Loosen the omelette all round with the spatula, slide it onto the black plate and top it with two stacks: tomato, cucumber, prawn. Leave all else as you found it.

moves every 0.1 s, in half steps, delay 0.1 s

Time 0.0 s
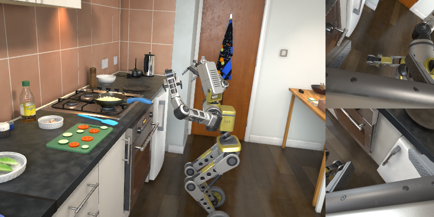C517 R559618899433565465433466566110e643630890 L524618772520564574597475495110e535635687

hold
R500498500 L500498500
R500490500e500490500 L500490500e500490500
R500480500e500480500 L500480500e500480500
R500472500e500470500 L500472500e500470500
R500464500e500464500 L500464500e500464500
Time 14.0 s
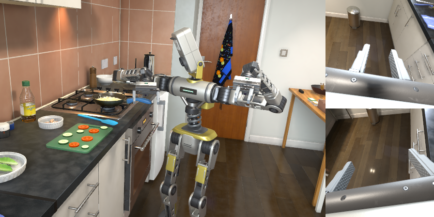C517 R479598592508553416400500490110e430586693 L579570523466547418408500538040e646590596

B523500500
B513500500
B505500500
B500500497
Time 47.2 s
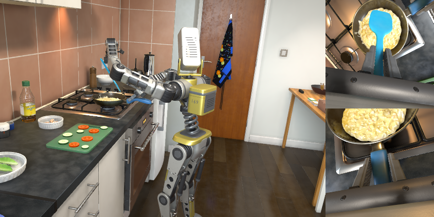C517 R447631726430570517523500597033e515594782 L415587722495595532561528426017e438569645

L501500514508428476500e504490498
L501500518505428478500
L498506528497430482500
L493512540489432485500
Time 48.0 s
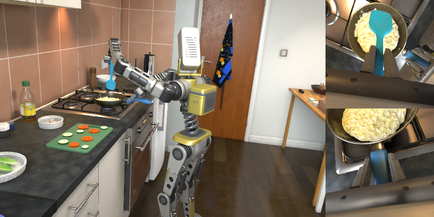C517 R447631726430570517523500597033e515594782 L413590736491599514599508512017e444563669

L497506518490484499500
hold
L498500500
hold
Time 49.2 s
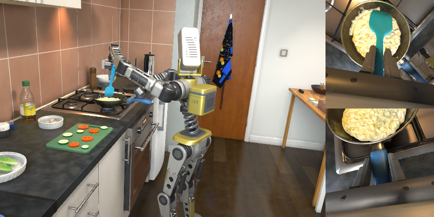C517 R447631726430570517523500597033e515594782 L412603740491599507597507521017e442568671

L496504502502488500500
L492502505502480498500
L486502505502472498500
L482502503502464500500
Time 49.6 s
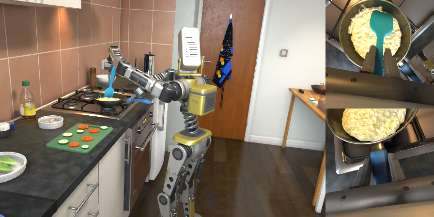C517 R447631726430570517523500597033e515594782 L412603740493600507595505532017e443569673

L478504501504460502500
L478504499504458502500
L476504496504456502500
L478504495504456502500
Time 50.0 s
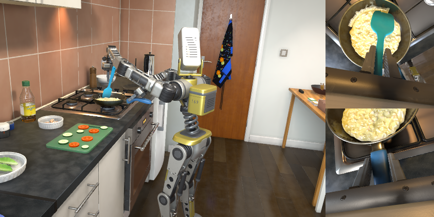C517 R446631726430570517523500597033e515594782 L409604740494600506582501557017e443569675

L481502491504456502500
L479502489502454504500
L481502489502454502500
L485502487502454500500
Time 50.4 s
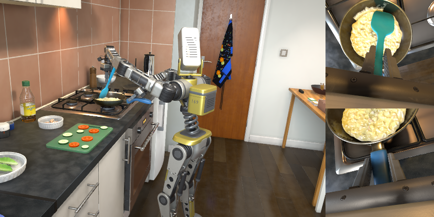C517 R446631726430569517523500597033e515594782 L406604738494600506561499579017e443569673

L485500483502454500500
L485500481502456502500
L489500483502456500500
L491500481500456498500
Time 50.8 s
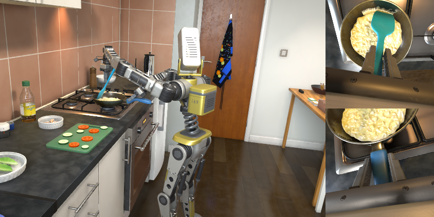C517 R446631726430569517523500597033e515594782 L404604735494600508533495594017e442569670

L493498480500456498500e499490484
L493498480500456498500
L495498480500456498500
L499498480500458498500
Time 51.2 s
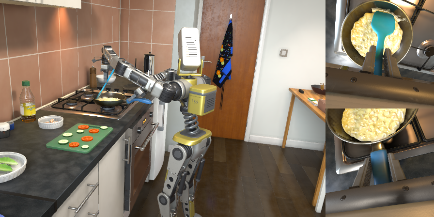C517 R446631726430569517523500597033e515594782 L403603732495600508502492600017e441568666

L501498478500460498500
L503500480500464498500
L503496486500470498500
L500476494498490500500
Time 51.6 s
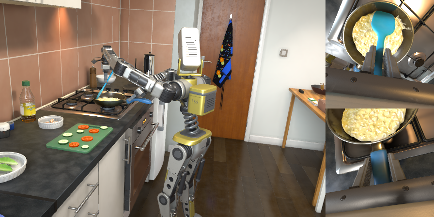C517 R446631726430569517523500597033e515594782 L404603728494599509475490596017e440567662

L500456500496508500500
L499444508498516502500
L499448508500516502500
L500468504500512502500
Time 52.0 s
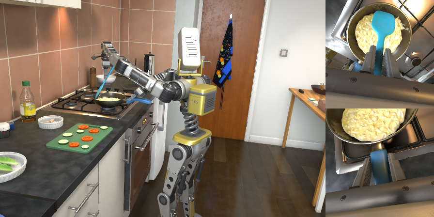C517 R446631726430570517523500597033e515594782 L404593728494600508479491597017e444563668

L500488502
hold
hold
L498518504500510500500
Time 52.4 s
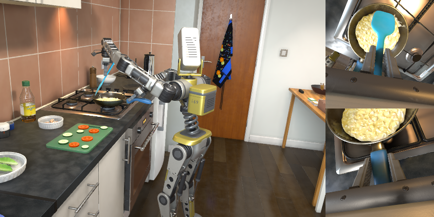C517 R446631726430570517523500597033e515594782 L404591729494599508483491598017e444562668

L496538506500522500500
L493546508500526500500
L493542508500524500500
L500536504500516500500
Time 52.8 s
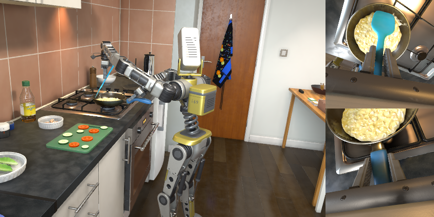C517 R446631726430570517523500597033e515594782 L403598730495600509498491600017e442567667

L504526500
L504514502500506500500
L500508506500512500500
L495506510500518500500
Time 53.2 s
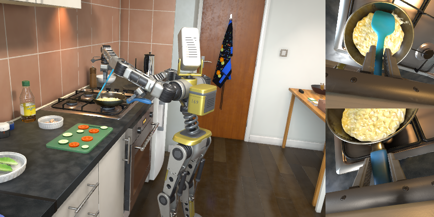C517 R446631726430570517523500597033e515594782 L403603730495600508505492600017e441568667

L495506512500524502500
L495506514500532504500
L497506516500536504500
L497506516500536504500
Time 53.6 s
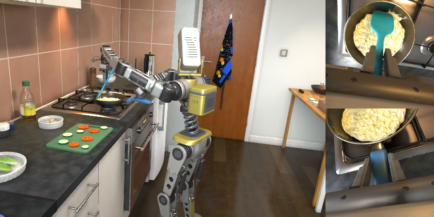C517 R446631726430569517524500597033e515594782 L403603732497600507524494597017e442569670

L499506518502536506500
L499504518502538506500
L501504518504538506500
L503504518504536504500
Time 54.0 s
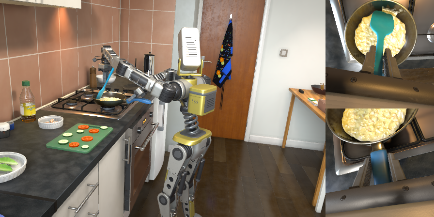C517 R446631726430569518525500597033e515594782 L403604734496600506549497587017e443569673

L503502516502536504500
L505502516502538504500
L507502518502538504500
L509502515502538504500
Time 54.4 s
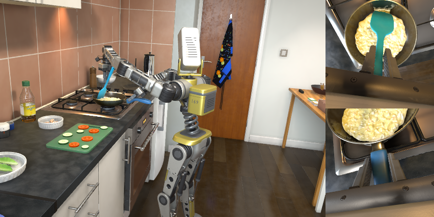C517 R446631726430570518525500597033e515594782 L405604737495600506570499571017e443569675

L509502513502536502500
L509502511502532500500
L509498509502526500500
L506476504502510500500
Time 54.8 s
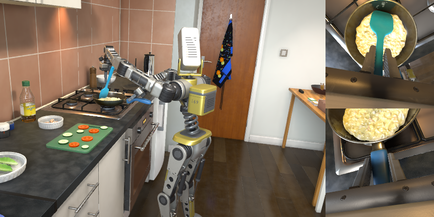C517 R447631726431570518525500597033e515594782 L406604739494600507585501553017e443570675

L498452498502492498500
L496440494500484498500
L496444494500484500500
L498468496500490500500
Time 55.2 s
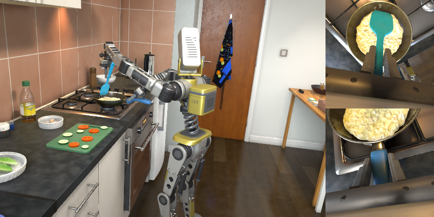C517 R447631726430570518524500597033e515594782 L406594739495600507583500556017e448565680

L500490498
L500500500
hold
hold
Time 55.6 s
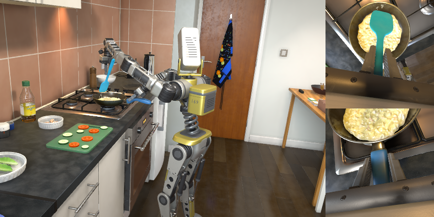C517 R447631726430570518524500597033e515594782 L406591738495600507581500559017e449564681

L497492488508498507500
L494484474515498511500
L489484455523498516500
L482492447527496520500e467502369
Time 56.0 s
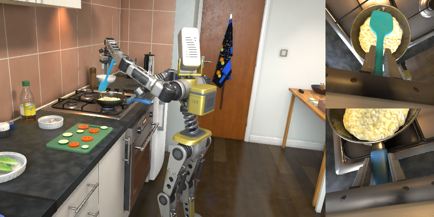C517 R447631726430570518524500597033e515594782 L405589735489598515580500560017e443564665

L470510438527494522500e475514368
L458528433525492522500
L446546432521488519500
L440558432517488517500
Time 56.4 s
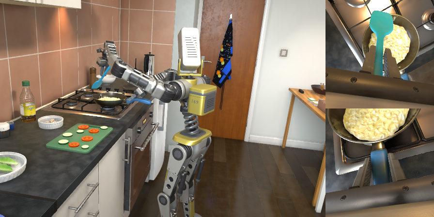C517 R447631726430570518524500597033e515594782 L397593721471590532577502564017e439569638

L436562432517486517500
L436562432517486519500
L436564432517486519500
L438564432517486517500
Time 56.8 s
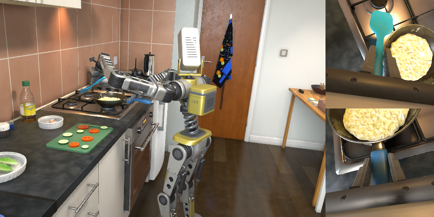C517 R447631726430570518524500597033e515594782 L384606706456581539569503572017e440581620

L439562430517486517500
L438564432517486519500
L438566432515486519500
L440564434515486517500
